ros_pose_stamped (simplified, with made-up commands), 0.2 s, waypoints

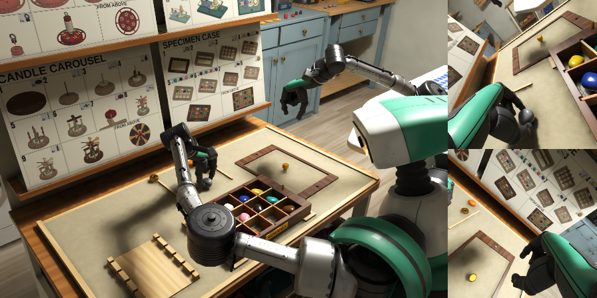R 580 -202 184, 2 1 -100, 100 0 2, 19, tips 15 23 124, 15 71 125, 6 43 74, -9 40 66, -21 39 59. L 664 93 33, 0 -2 -100, -18 98 -2, 14, tips 15 -26 124, 15 -66 125, 6 -44 74, -10 -40 66, -21 -39 60. Base. Camera -51 763 709, 60 -62 -50, -72 -70 1
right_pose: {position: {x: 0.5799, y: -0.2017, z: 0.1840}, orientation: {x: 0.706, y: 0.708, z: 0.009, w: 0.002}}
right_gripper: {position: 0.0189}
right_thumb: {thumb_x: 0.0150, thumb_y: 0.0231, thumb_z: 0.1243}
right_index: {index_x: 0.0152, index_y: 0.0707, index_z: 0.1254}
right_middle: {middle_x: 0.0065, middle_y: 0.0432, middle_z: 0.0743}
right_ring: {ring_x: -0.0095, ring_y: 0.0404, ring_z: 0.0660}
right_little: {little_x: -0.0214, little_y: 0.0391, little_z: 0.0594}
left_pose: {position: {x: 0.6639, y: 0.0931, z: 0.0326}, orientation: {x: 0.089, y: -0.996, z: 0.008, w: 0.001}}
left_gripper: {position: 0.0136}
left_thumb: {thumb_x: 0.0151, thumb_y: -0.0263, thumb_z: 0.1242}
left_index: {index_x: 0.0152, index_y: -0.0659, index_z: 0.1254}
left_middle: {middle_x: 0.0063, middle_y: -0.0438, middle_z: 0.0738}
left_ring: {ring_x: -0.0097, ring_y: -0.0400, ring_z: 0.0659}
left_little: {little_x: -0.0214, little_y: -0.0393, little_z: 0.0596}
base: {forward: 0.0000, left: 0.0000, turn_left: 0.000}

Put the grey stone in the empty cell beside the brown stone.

right_pose: {position: {x: 0.5804, y: -0.2019, z: 0.1845}, orientation: {x: 0.706, y: 0.708, z: 0.009, w: 0.002}}
right_gripper: {position: 0.0186}
right_thumb: {thumb_x: 0.0152, thumb_y: 0.0233, thumb_z: 0.1243}
right_index: {index_x: 0.0151, index_y: 0.0705, index_z: 0.1254}
right_middle: {middle_x: 0.0064, middle_y: 0.0431, middle_z: 0.0742}
right_ring: {ring_x: -0.0095, ring_y: 0.0404, ring_z: 0.0655}
right_little: {little_x: -0.0213, little_y: 0.0392, little_z: 0.0594}
left_pose: {position: {x: 0.6284, y: 0.0866, z: 0.0926}, orientation: {x: 0.147, y: -0.989, z: 0.014, w: 0.027}}
left_gripper: {position: 0.0000}
left_thumb: {thumb_x: 0.0161, thumb_y: -0.0384, thumb_z: 0.1214}
left_index: {index_x: 0.0162, index_y: -0.0540, index_z: 0.1223}
left_middle: {middle_x: 0.0064, middle_y: -0.0439, middle_z: 0.0685}
left_ring: {ring_x: -0.0097, ring_y: -0.0400, ring_z: 0.0616}
left_little: {little_x: -0.0199, little_y: -0.0393, little_z: 0.0548}
base: {forward: -0.0003, left: -0.0003, turn_left: -0.001}
